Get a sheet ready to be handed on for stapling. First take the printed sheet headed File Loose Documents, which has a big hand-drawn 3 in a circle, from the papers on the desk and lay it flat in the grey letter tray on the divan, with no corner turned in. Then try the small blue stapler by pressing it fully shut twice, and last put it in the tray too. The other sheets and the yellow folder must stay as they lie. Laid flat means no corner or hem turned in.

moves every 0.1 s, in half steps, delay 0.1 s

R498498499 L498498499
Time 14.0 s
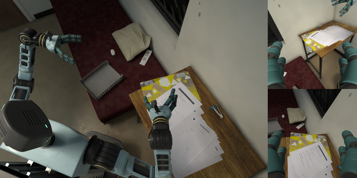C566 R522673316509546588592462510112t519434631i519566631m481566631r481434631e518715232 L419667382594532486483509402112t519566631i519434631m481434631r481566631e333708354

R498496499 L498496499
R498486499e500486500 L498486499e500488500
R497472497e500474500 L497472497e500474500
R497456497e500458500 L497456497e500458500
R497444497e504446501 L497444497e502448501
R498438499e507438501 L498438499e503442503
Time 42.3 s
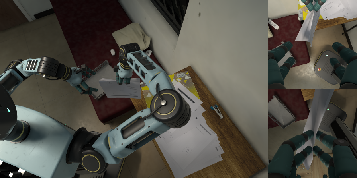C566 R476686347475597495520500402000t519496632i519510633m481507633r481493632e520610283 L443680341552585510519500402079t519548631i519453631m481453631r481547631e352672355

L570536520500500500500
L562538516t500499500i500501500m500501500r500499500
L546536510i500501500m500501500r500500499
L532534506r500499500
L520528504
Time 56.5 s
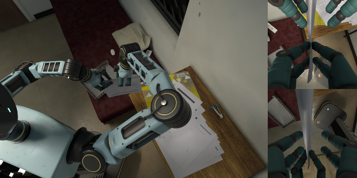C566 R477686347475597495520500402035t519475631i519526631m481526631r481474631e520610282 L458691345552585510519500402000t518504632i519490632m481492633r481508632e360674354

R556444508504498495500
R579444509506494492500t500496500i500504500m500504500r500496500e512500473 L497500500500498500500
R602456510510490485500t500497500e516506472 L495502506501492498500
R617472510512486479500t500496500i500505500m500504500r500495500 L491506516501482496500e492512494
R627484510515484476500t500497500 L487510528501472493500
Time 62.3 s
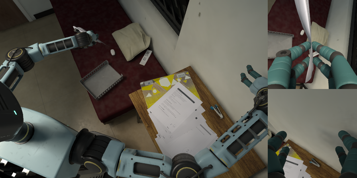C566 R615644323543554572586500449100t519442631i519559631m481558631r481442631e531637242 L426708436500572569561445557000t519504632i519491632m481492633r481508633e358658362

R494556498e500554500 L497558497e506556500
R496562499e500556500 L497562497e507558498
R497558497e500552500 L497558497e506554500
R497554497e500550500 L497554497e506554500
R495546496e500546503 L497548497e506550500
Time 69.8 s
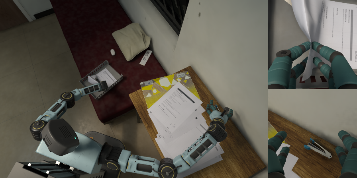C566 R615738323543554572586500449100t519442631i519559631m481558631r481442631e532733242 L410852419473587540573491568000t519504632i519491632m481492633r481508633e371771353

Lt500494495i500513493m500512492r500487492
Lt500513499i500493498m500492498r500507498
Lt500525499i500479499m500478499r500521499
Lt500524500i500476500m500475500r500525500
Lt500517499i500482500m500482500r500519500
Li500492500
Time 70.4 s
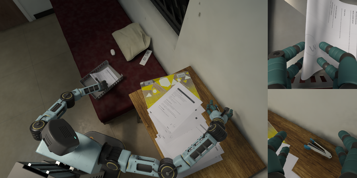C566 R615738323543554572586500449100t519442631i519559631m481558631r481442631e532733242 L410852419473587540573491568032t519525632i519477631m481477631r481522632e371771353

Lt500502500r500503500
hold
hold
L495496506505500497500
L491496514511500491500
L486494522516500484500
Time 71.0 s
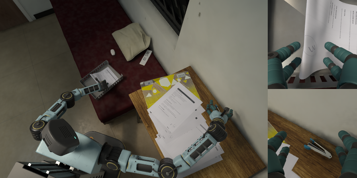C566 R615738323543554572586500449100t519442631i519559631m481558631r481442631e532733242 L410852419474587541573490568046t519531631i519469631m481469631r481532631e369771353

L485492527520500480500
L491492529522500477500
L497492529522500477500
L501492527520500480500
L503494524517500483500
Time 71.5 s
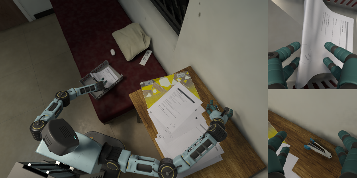C566 R615738323543554572586500449100t519442631i519559631m481558631r481442631e532733242 L409850426486583554569470565046t519531631i519469631m481469631r481532631e360771355

L505494519513500485500
L503496515510500488500
L501496508506500492500
hold
hold
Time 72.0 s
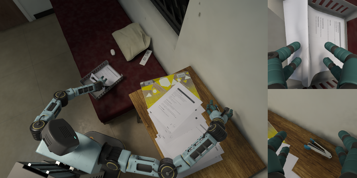C566 R615738323543554572586500449100t519442631i519559631m481558631r481442631e532733242 L410849429493579560566458562046t519531631i519469631m481469631r481532631e358771355

hold
L497474500
L497450500500502500500t500499500i500502500m500501500r500498500
L497440500502512504500i500501500r500499500
L499450502502526507500r500498500
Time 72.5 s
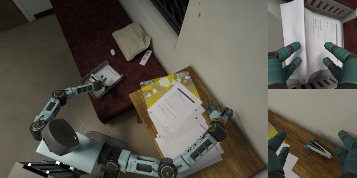C566 R615738323543554572586500449100t519442631i519559631m481558631r481442631e532733242 L410843429494579561568458561045t519531631i519470631m481469631r481531631e354769357

L497470503501538511500t500495499i500506499m500506499r500493499
L496484505501544514500t500498500i500502500m500502500r500498500
L495494503503546515500t500496499i500506499m500506499r500494499
L496496502504546514500t500500501i500501500m500500501r500499500
L496498502503546513500i500499500r500501500
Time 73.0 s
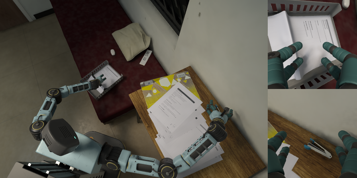C566 R615738323543554572586500449100t519442631i519559631m481558631r481442631e532733242 L409839430504578562585464539037t519527631i519474631m481473630r481526631e349765358

L496500502501546514500t500499500i500501500m500500501r500499500
L497500503501548514500t500499500i500499501r500501500
L495498503501548514500r500499500
L496498505503546513500t500499500i500500501m500501500
L496498502503546513500i500501500m500502500
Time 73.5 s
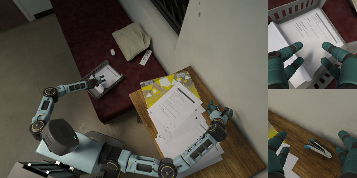C566 R615738323543554572586500449100t519442631i519559631m481558631r481442631e532733242 L409839431517578560596474507037t519526631i519473631m481473631r481526631e344763359

L497498503503546513500t500495499i500507498m500507498r500494499
L497498503503548515500t500499500i500502500m500502500r500499500
L496498505503546515500t500496499i500507499m500506499r500494499
L495498503503546515500t500500501i500500501m500500501r500500501e499478507
L495498503501546514500t500499500
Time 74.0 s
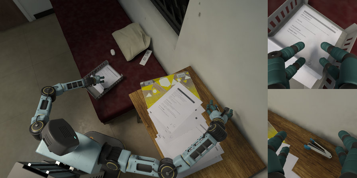C566 R615738323543554572586500449100t519442631i519559631m481558631r481442631e532733242 L409839432528580554595485473028t519523631i519478631m481478631r481522630e341760359

L496498505501546514500i500500501m500500501r500500501
L496498505501546514500t500499500i500499500m500499500
L497498503503546513500t500499500i500502499m500502499r500498499
L497498503503544513500i500501500m500501500r500499500
L497498503501540511500i500501500m500501500r500498500
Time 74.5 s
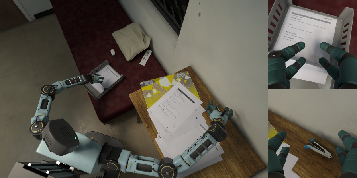C566 R615738323543554572586500449100t519442631i519559631m481558631r481442631e532733243 L409839432536583543580496440027t519522631i519479631m481479631r481521631e342757360

L499498502502534510500t500499500r500499500
L500498500502526507500r500500499
L498498499502516504500r500501500
hold
hold
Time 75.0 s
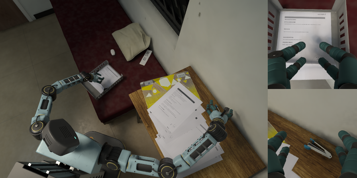C566 R615738323543554572586500449100t519442631i519559631m481558631r481442631e532733243 L409839433539584537569500427026t519521631i519479631m481479631r481521631e343758360

hold
hold
L494508498
L490520497499500502500
L484534494
L482542493
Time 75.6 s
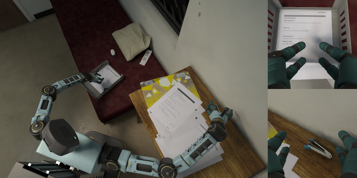C566 R615738323543554572586500449100t519442631i519559631m481558631r481442631e532733243 L407842432539585536568500427026t519521631i519479631m481479631r481521631e343760360

L479546490
L481548489
L482544490
L486538491
L488534490
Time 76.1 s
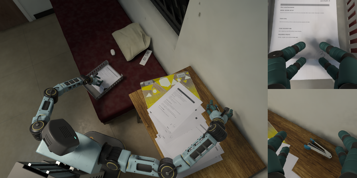C566 R615738323543554572586500449100t519442631i519559631m481558631r481442631e532733243 L404852430539585536568500427026t519521631i519479631m481479631r481521631e344765358

L491530489
L489526491
L491520492
L491516492
L494514492
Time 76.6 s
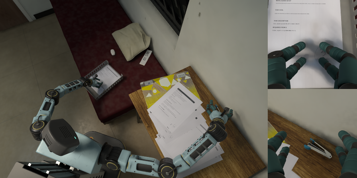C566 R615738323543554572586500449100t519442631i519559631m481558631r481442631e532733243 L402857429539585536568500427026t519521631i519479631m481479631r481521631e344768357

hold
hold
hold
hold
L497502497
L497506497
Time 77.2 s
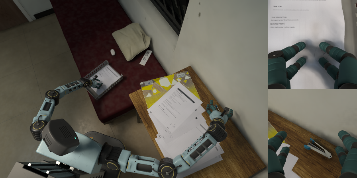C566 R615738323543554572586500449100t519442631i519559631m481558631r481442631e532733243 L402859428538585536568500427026t519521631i519479631m481479631r481521631e344769356

L497510497
L497512497
L497514497
L498498499
Lr500499500
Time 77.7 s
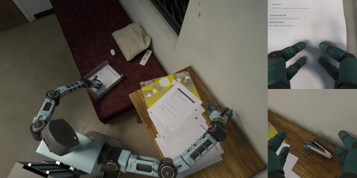C566 R615738323543554572586500449100t519442631i519559631m481558631r481442631e532733243 L401860428539585536568500427026t519521631i519479631m481479631r481522631e345770356

hold
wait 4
L498500499
Lt500501500i500499500m500499500r500501500
Lt500503500i500497500m500497500r500503500
L498502499m500496500r500504500
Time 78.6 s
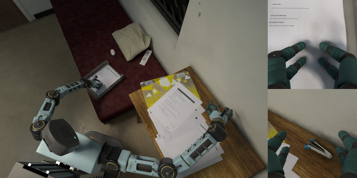C566 R615738323543554572586500449100t519442631i519559631m481558631r481442631e532733243 L401860428538585536568500427028t519522631i519478631m481479631r481521631e344770356

Lm500496500r500504500
Lm500496500r500504500
L498500499t500504500i500496500m500493500r500508500
Lm500492500
Lr500507501
Li500498500m500494501r500506501
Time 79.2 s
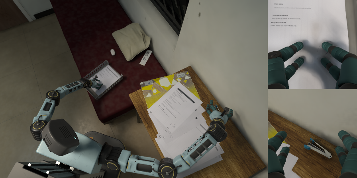C566 R615738323543554572586500449100t519442631i519559631m481558631r481442631e532733243 L401860428538585536568500427037t519527631i519473631m481472631r481528631e344770356

Lt500503500i500496500m500493501r500508501
Lm500498500
Lm500499500r500506500
Lt500502500i500498500m500499500r500504500
Lt500504500i500496500m500498500r500506500
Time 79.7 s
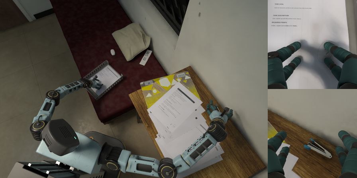C566 R615738323543554572586500449100t519442631i519559631m481558631r481442631e532733243 L401860428538585536568500427044t519530631i519470631m481468631r481534631e344770356

hold
Lm500497500r500504500
Lt500502500i500498500m500497500
Lt500504500i500496500m500494500r500504500
Lt500503500m500494500
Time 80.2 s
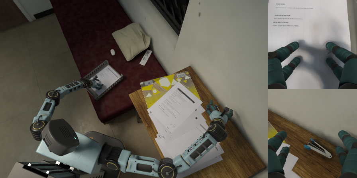C566 R615738323543554572586500449100t519442631i519559631m481558631r481442631e532733243 L401860428538585536568500427052t519534631i519466631m481466631r481538631e344770356

Lm500494500
Lt500502500i500498500m500495500
Lt500504500i500496500m500494500r500504499
L500502500m500498500
hold
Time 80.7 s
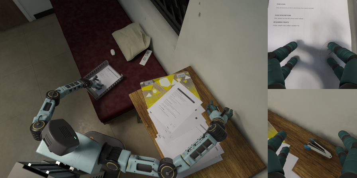C566 R615738323543554572586500449100t519442631i519559631m481558631r481442631e532733243 L401860428538585536568500427061t519539631i519462631m481458631r481542631e344770356

L498500499t500502500i500498500r500501500
Lt500503500i500496500m500497500
Lt500503500r500500501
hold
Lm500497500
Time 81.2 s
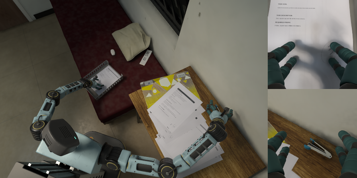C566 R615738323543554572586500449100t519442631i519559631m481558631r481442631e532733243 L401860428538585536568500427069t519543631i519457631m481457631r481543631e344770356

Lt500504500i500496500m500494500r500504500
Lm500494500r500505500
Lm500494500r500506500
Lr500505500
Lt500503500i500496500m500494500r500507500
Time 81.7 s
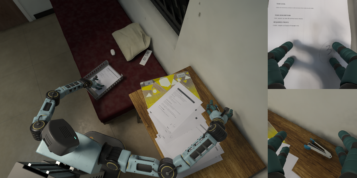C566 R615738323543554572586500449100t519442631i519559631m481558631r481442631e532733243 L401860428539585536568500427077t519547631i519454631m481451631r481547631e344770356

Lt500503500m500497500r500507500
Lm500499500r500506500
L500500500t500502500i500498500r500505500
Lt500504500i500496500m500498500r500505500
hold
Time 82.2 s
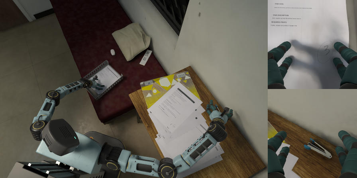C566 R615738323543554572586500449100t519442631i519559631m481558631r481442631e532733243 L401860428538585536568500427085t519551631i519450631m481448631r481555631e344770356

Lr500503499
L498502499t500502500i500497500m500497500r500499500
Lt500503500i500496500m500495500r500499500
L500500497t500503500m500494500
hold
Lt500502500i500498500m500496500r500501500
Lt500504500i500497500m500497500r500504500
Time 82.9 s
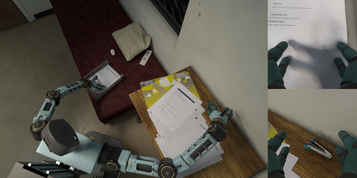C566 R615738323543554572586500449100t519442631i519559631m481558631r481442631e532733243 L401861428538585536569500427096t519556631i519444631m481441631r481556631e345770356

L498500499m500499500
Lt500502500r500504500
Lt500502500i500498500r500503500
Lt500503500i500496500m500497500r500505500
L500502500r500505500
Lm500496500
L498500499
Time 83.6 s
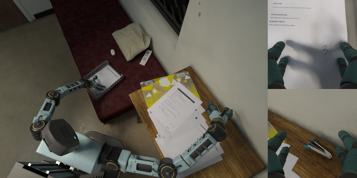C566 R615738323543554572586500449100t519442631i519559631m481558631r481442631e532733243 L401861428538585536569500427109t519562631i519438631m481438631r481564631e345770356

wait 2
Lm500498499
Lr500500499
hold
Lr500499500
Lr500499500
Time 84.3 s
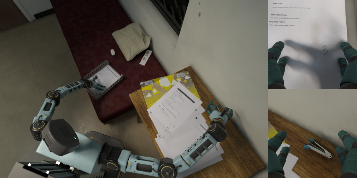C566 R615738323543554572586500449100t519442631i519559631m481558631r481442631e532733243 L401861428538585536568500427109t519563631i519437631m481436631r481564631e345770356

L500498500r500499500
L500482500r500498500
L500462500
L498436499m500501500
L500418497
L500410497
L500412497
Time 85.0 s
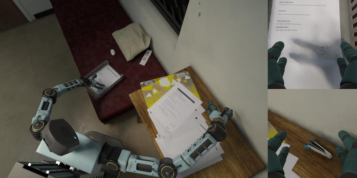C566 R615738323543554572586500449100t519442631i519559631m481558631r481442631e532733243 L401852428538585537569500427109t519563631i519437631m481437631r481562631e339764358

L500422497
L500436497
L500456500
L500476500
hold
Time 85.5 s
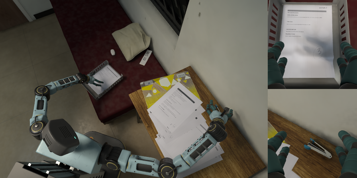C566 R615738323543554572586500449100t519442631i519559631m481558631r481442631e532733243 L401836428538585537569500427109t519563631i519437631m481437631r481562631e332755359

hold
hold
hold
R507516504
R518538510
R527560515
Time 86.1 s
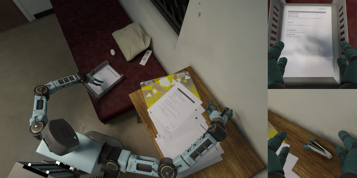C566 R616739324543554572586500449100t519442631i519559631m481558631r481442631e532732244 L401836428538585536569500427109t519563631i519437631m481437631r481562631e332754359

R528570516
R522564511500498500500
R512552505
R503536500
R500528500
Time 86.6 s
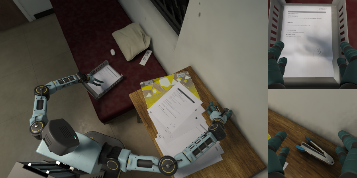C566 R621752326542555572586500449099t519442631i519557631m481558631r481442631e532732247 L401836428538585536569500427109t519563631i519437631m481437631r481562631e332754359

R499518502500500500500
hold
Ri500503499
R498500499
Ri500504499
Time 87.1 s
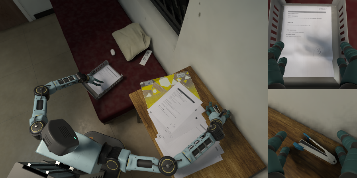C566 R621755326543554572586500449098t519442631i519556631m481558631r481442631e532733247 L401836428538585536569500427109t519563631i519437631m481437631r481562631e332755359

hold
Rt500511500i500490500m500488500r500512500
Ri500489500
Rt500511500i500489500m500488500r500511500
Rt500511500i500489500m500489500r500511500
Rt500510500i500490500m500489500r500511500
Rt500503500i500495500m500494500r500505500
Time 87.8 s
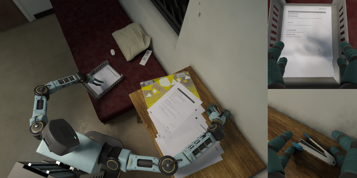C566 R621755326542555572586500449073t519455631i519545631m481545631r481454631e532733247 L401836428538585536569500427109t519563631i519437631m481437631r481562631e332754359

Rt500503500i500497500m500497500r500503500
Rt500503500i500497500m500497500r500503500
Rt500508499i500490499m500490499r500510499
Rt500502500i500497500m500496500r500503500
Rt500506499i500491499m500490499r500509499
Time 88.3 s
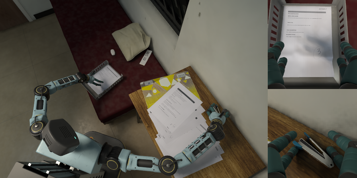C566 R621755326542555572586500449053t519465631i519534631m481535631r481465631e532733247 L401836428538585536569500427109t519563631i519437631m481437631r481562631e332754359

Rt500509500i500491500m500492500r500509500
Rt500512500i500488500m500488500r500512500
Rt500512500i500488500m500489500r500512500
Rt500512500i500488500m500489500r500512500
Rt500501500i500498500m500498500r500502500
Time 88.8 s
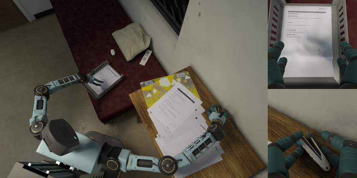C566 R621755326542555572586500449027t519479631i519521631m481522631r481477631e532733247 L401836428538585536569500427109t519563631i519437631m481437631r481562631e332754359

Rt500502499i500495498m500495498r500506498
Rt500504498i500491496m500490496r500510496
Rt500512496i500483494m500483494r500517494
Rt500510497i500486495
Ri500492497
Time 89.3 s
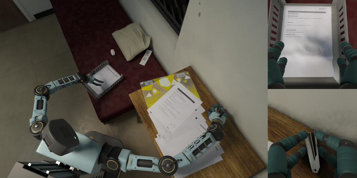C566 R621755326542555572586500449009t519486629i519511628m481516629r481484630e532733247 L401836428538585536569500427109t519563631i519437631m481437631r481562631e332754359

Rt500501500
Rt500498501i500502501m500493498r500508497
Rt500493503i500509504m500500501r500501500
Rt500495502i500507503m500498500r500503499
Rt500501500i500499500m500490497r500510497
